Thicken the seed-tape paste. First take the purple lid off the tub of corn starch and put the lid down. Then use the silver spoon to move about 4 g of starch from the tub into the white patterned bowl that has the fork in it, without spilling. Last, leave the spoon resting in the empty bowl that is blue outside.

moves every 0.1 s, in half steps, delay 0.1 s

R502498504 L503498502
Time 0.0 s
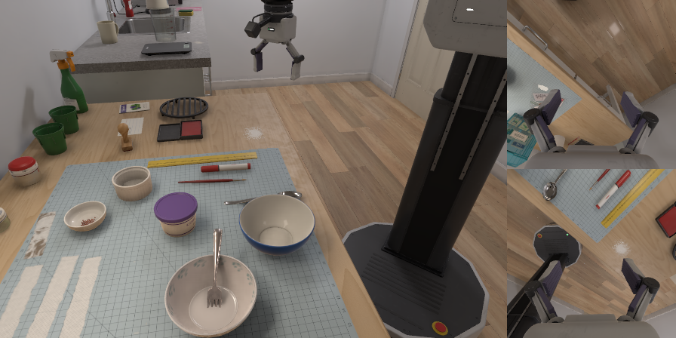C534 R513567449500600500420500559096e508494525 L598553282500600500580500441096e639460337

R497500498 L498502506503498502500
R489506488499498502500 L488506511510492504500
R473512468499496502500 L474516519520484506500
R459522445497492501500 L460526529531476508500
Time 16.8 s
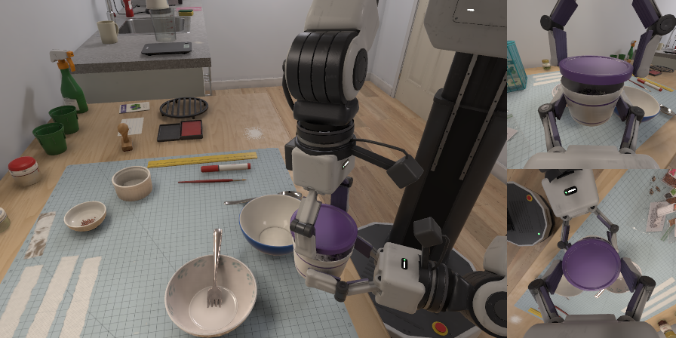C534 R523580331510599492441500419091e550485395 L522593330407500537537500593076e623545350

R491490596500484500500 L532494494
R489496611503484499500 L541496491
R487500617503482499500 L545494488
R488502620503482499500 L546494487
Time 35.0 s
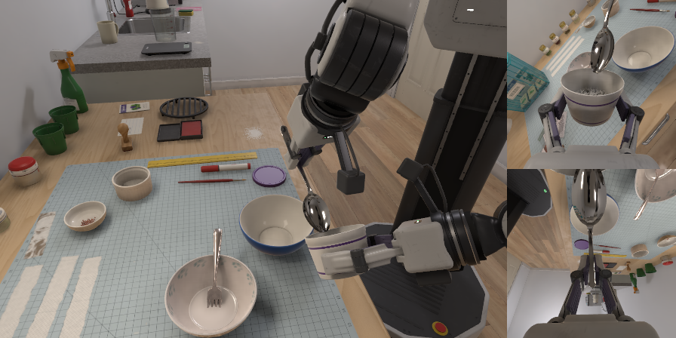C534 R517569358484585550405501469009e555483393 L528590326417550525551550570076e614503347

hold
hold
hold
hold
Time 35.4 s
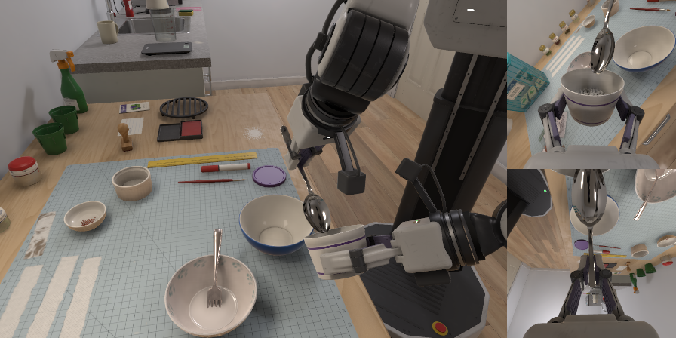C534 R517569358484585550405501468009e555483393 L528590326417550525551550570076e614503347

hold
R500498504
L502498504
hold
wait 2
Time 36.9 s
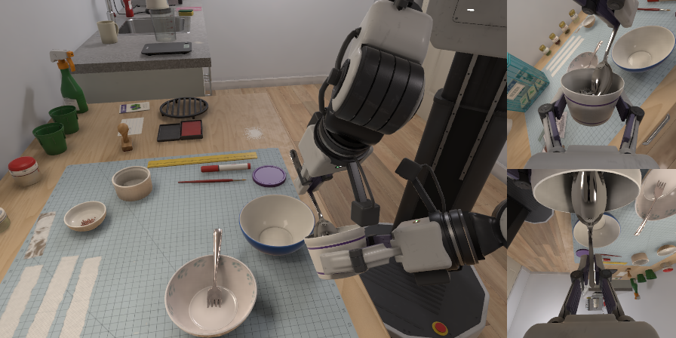C534 R520578351485587547405500469009e556492390 L528590326417550525551550570076e614503347

R503514499477500492500
R503512502472500492500
R502510501470500491500
R503512499470500491500
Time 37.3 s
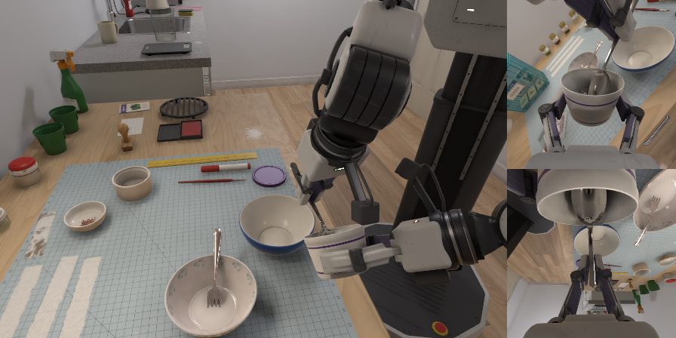C534 R521581350488593535405500469009e556487392 L528590326417550525551550570076e614503347

R503514499472500492500
R504514498472500492500
R505512496471500489500
R505508496471500489500
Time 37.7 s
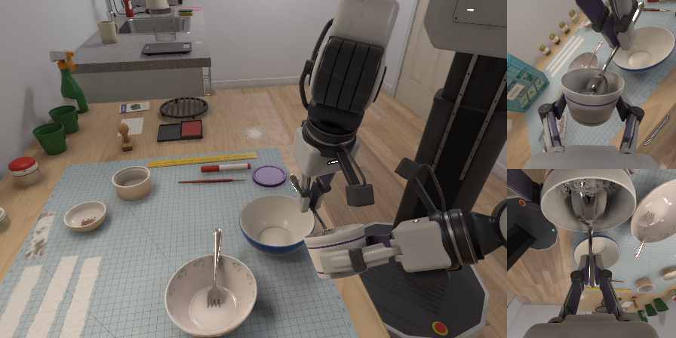C534 R521584349494598517405499469009e554480394 L528590326417550525551550570076e614503347

R503508499473500490500
R500500507478500493500
R498494515483500496500
R495486523490500496500
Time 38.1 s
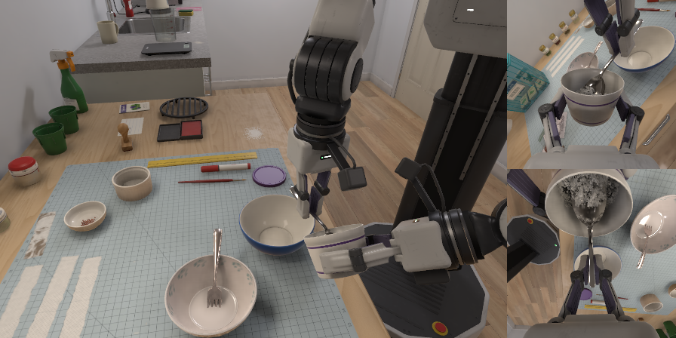C534 R521586349500600500405500469009e550475397 L528590327417550525551550570076e614503347

R495484527
R492482531
R492482535502500501500
R492484531
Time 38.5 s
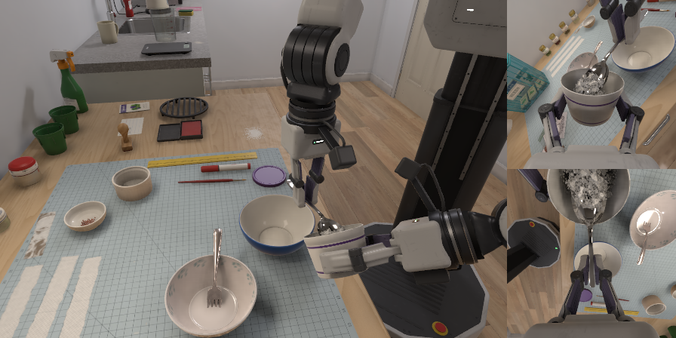C534 R520584354502600495405500469009e548470401 L528590327417550525551550570076e614503347

R497488524
R500492512502498501500
R501496506
hold
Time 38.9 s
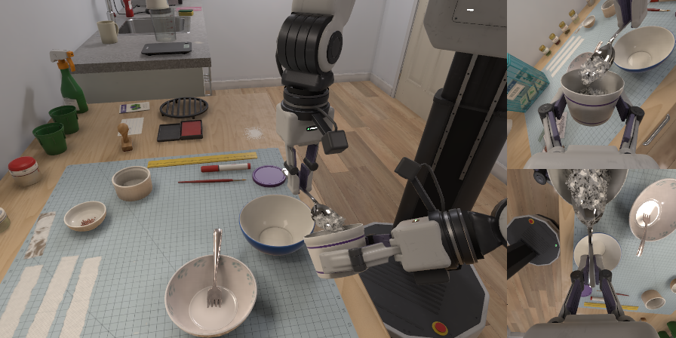C534 R518582358501600496405500468009e547466403 L528590327417550525551550570076e614503347

hold
hold
hold
R501496506
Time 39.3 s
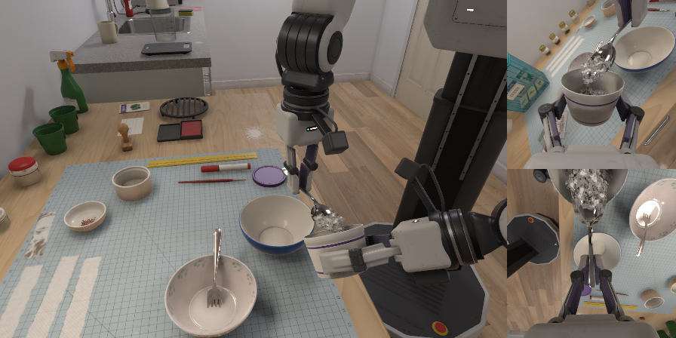C534 R518582358501600496405500468009e547466403 L528590326417550525551550570076e614503347

R500494512
R497490519500502500500
R494488525500504500500
R492490523500508500500
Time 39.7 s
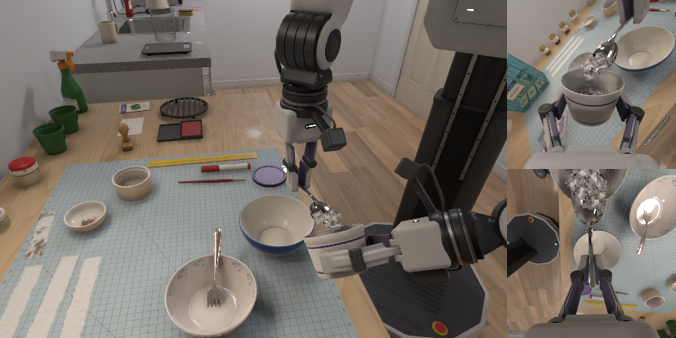C534 R518581360501600496405500468009e546465404 L528590326417550525551550570076e614503347

R492496516500514500500
R492504505500524500500
R493512493499534502500
R494518484499542502500 L504498500503500502500
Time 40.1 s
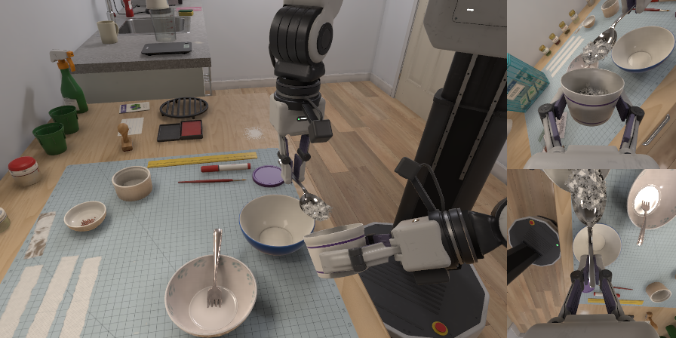C534 R516580363501600496403500478009e544464406 L528590327417550525551550570076e614503347

R495520478499546502500 L507498500507500504500
R496522473497546501500 L513498499513498506500
R496522473496546502500 L517498499519498507500
R496522473496546502500 L520500498525498509500
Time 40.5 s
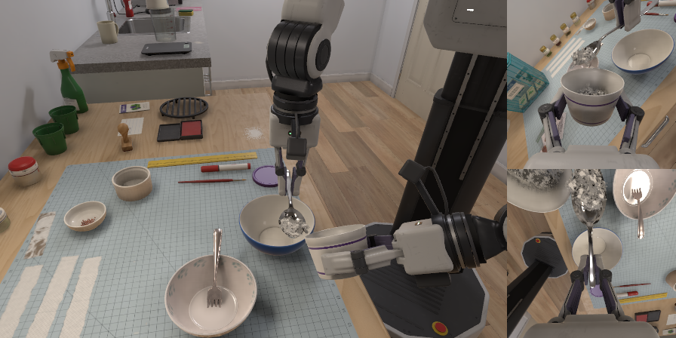C534 R514585359499600496400499507009e544469403 L529590326416547527550548572076e615504346

R496522476497546501500 L522500500529498511500
R496522476497546501500 L523500498530496512500
R494522475497548501500 L524498496530496512500
R494522475496546502500 L523498498530498512500
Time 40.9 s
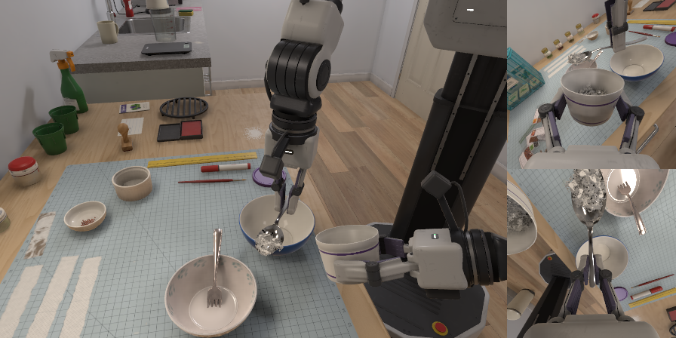C534 R512590354497600495408499538009e544476401 L532590326413536532545537581076e618509342

R494522475496546502500 L523500498532498513500
R494522475496546502500 L523500498532496513500
R494524475499548502500 L523500498531496515500
R494522475497546501500 L521498497529496514500
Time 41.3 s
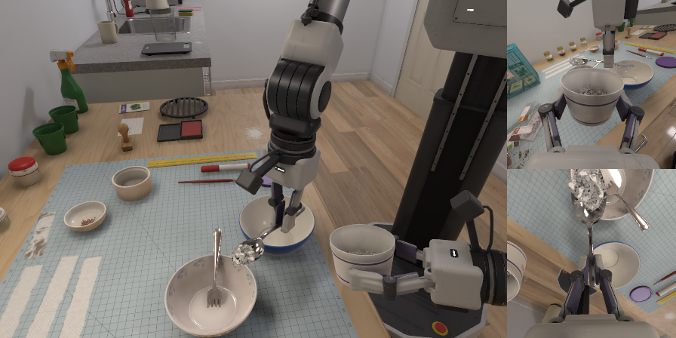C534 R511595348495600495425499566009e544483398 L536590325410522537541522588076e621516339

R496522476497546501500 L521500497530496512500
R497520479497540501500 L518498497529496511500
R497516482499534502500 L517500499522498509500
R499510487498526503500 L514498500516498508500
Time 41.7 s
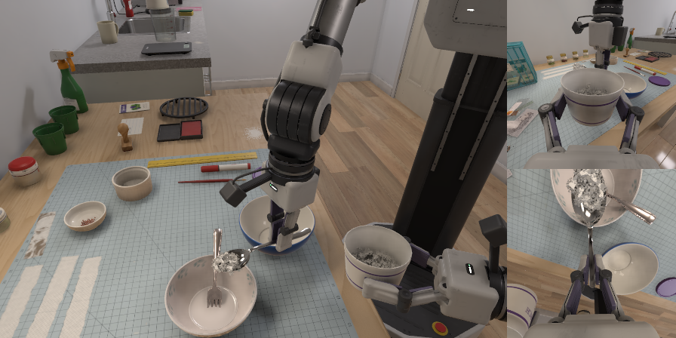C534 R510600343493600496448500586009e544492396 L540591324407507537537507592076e624524338

R500506493499518502500 L511498502511500505500
hold
L503498502502500501500
R501498503497500501500 L502496501
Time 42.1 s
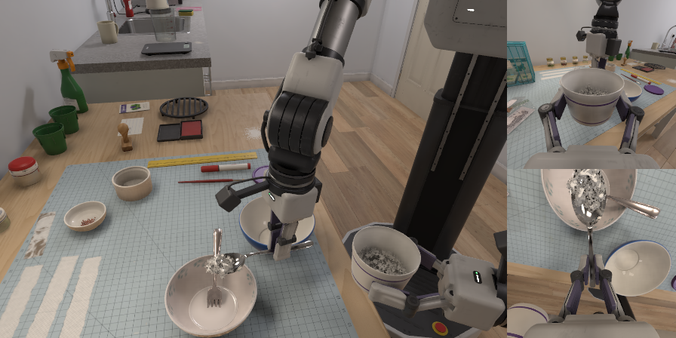C534 R509601341492600497460500592009e544496396 L542591323407500537537500593076e626527338

hold
hold
hold
hold
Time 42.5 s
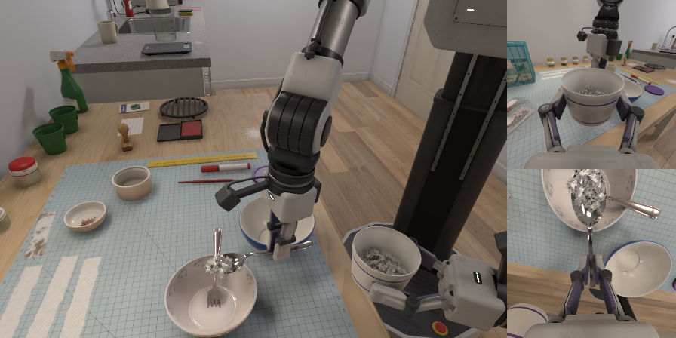C534 R509602341492600496460501592009e544495396 L542591323407500537537500593076e626527338

hold
hold
R502498504496500495500
R502496504488500490500
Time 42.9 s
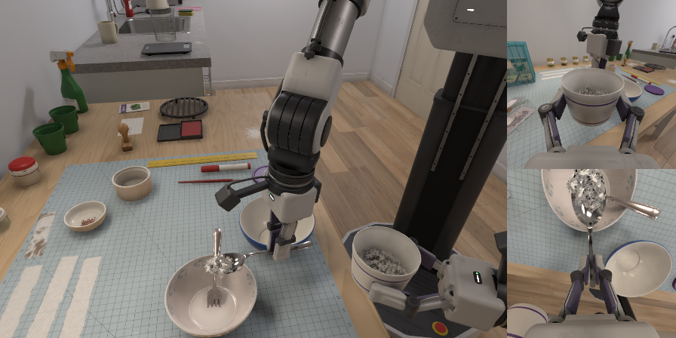C534 R509602341492600496460501592009e544495396 L542591323407500537537500593076e626527338

R502496504475498479500
R502496504466498471500
R500494504459500464500
R497492505456502460500
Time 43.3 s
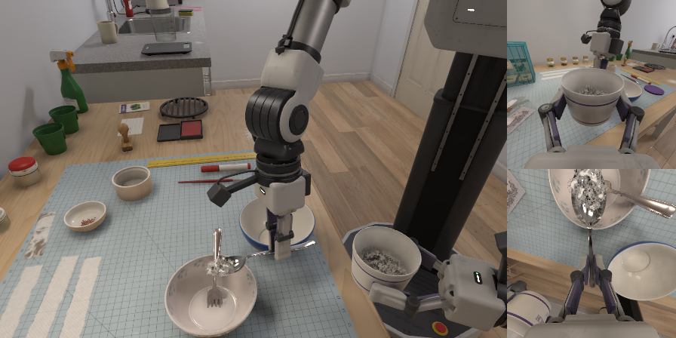C534 R509601341507598480461522590009e539493399 L542591323407500537537500593076e626527338

R498490503457504456500
R496488502458506454500
R497484501459508453500
R496482500462510452500
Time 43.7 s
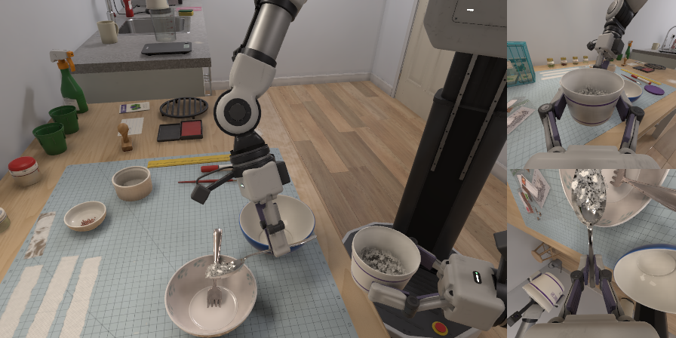C534 R509600341532583454475554580009e528495407 L541591323407500537537500593076e626527338

R496482500463512450500
R493482500466514450500
R491482499468518449500
R489480498470520450500
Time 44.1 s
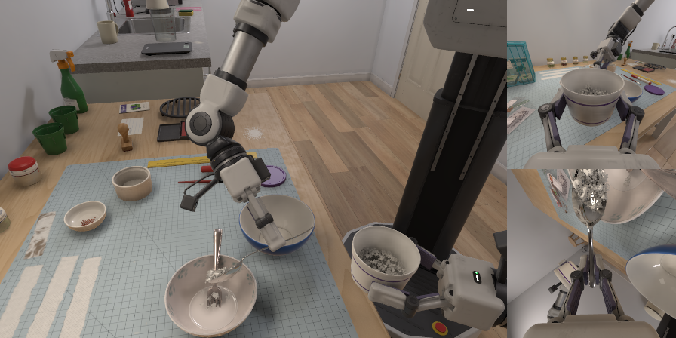C534 R507597341550556434503575566009e520507414 L541591323407500537537500593076e626527338

R489480498473522450500
R489480498476524449500
R490482496479526451500
R489484495481524455500
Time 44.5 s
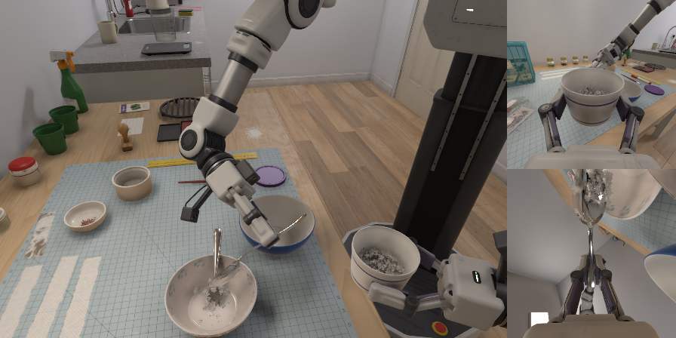C534 R504594340553526419538577550009e518520418 L541591323407500537537500593076e626527338

R492486497485518464500
R496490500489512476500
R499492502493508489500
hold
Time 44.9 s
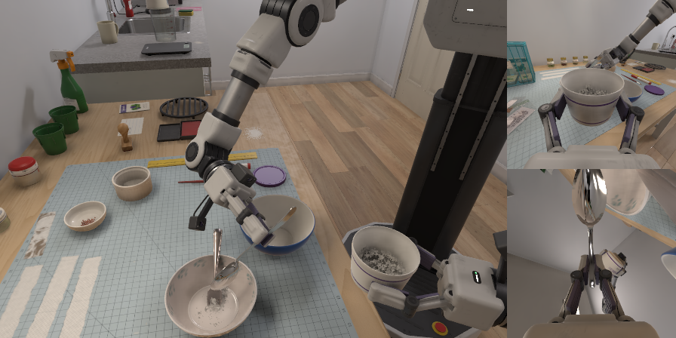C534 R502592339547508412559571538009e518528420 L541591323407500537537500593076e626527338

hold
hold
hold
R504498500
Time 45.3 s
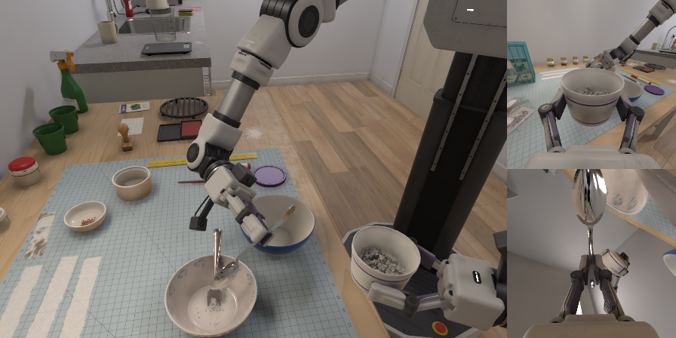C534 R502592339546507412560571537009e518528420 L541591323407500537537500593076e626527338

R507496500
R507496500
hold
hold
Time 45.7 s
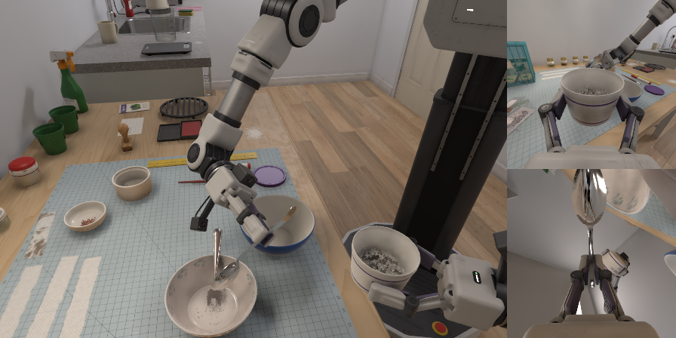C534 R502592339546507412560571537009e518528420 L541591323407500537537500593076e626528338

hold
hold
R504482500
R505466503502500501500
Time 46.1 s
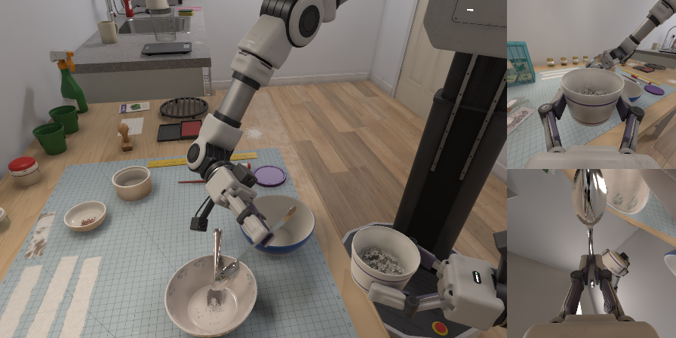C534 R502592339546507412560571537009e518528420 L541591323407500537537500593076e626528338

R507450507505494503500
R514444516510486506500
R522456528520472513500
R530474543528460520500
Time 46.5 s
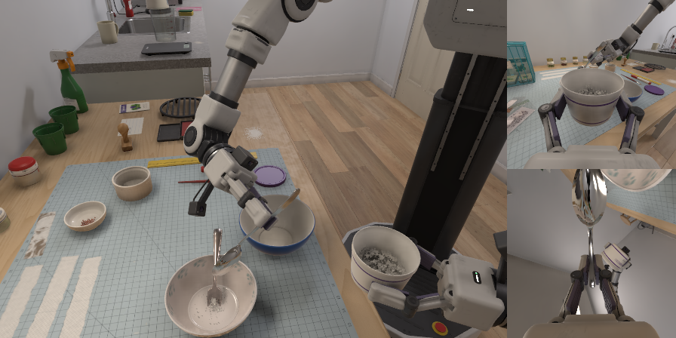C534 R503583341550512414556570543009e516517419 L541591323407500537537500593076e626528338

R534492555536450525500
R535500560539446527500
R537504561541446528500 L498498503
R537504561541446528500 L491498506
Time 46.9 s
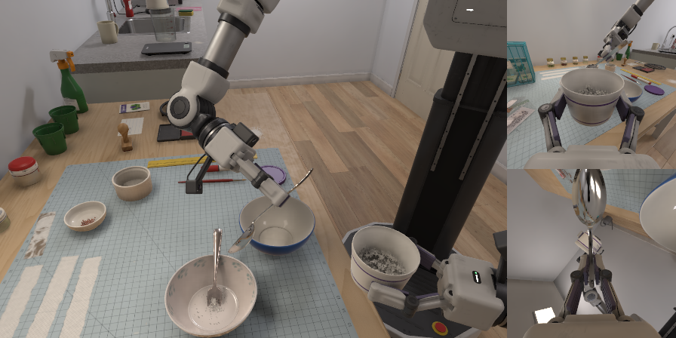C534 R509582351570539440527564572009e514505420 L541591323407500537537500593076e626528338

R537504561541444528500 L484496511
R536502563543444530500 L474496514
R534502562543444530500 L465496518
R534502562543444530500 L459498519
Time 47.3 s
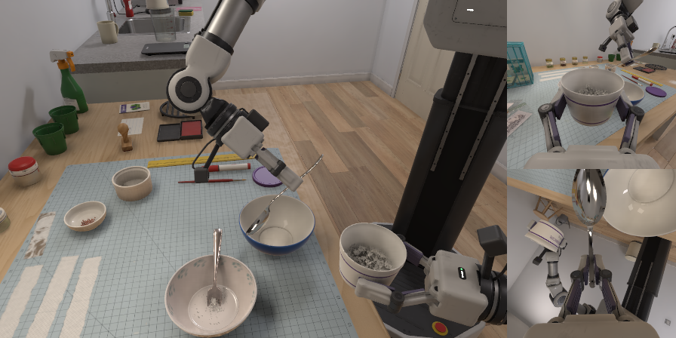C534 R516583363574564480487543589009e518497416 L537591325407500537537500593076e624529339

R534502562541444528500 L458498521
R532502561541446528500 L458498521
R528506553534454524500 L465496518
R522510540528462520500 L469496516
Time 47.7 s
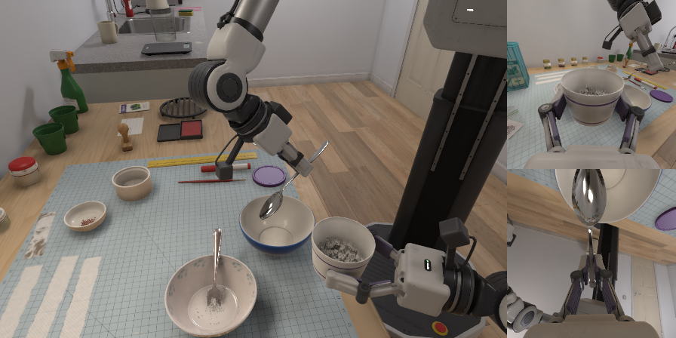C534 R521584374560576523450513586009e526490409 L528591329407500537537500593076e622535344

R514510526519476512500 L478496512
R509510513510488506500 L486498510
R506506506 L496496507
hold
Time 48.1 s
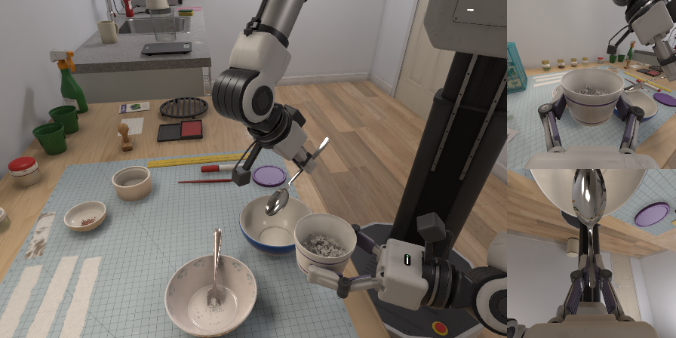C534 R523586378550577539438501579009e532490404 L523591330407500537537500593076e621540348

R503498502
hold
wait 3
R501500503 L508494503
L510494504
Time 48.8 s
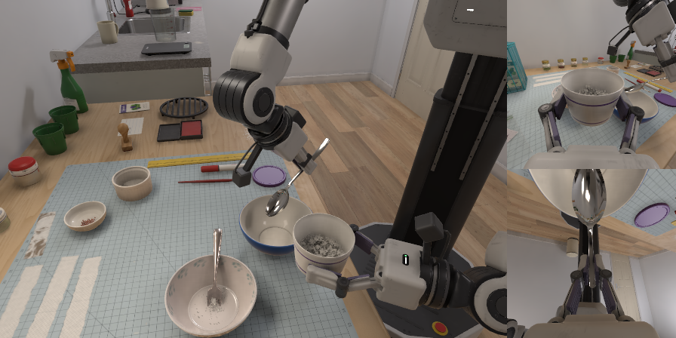C534 R524586379550577539438501578009e532490404 L522591330407500537537500593076e621540348

hold
hold
hold
R503510502
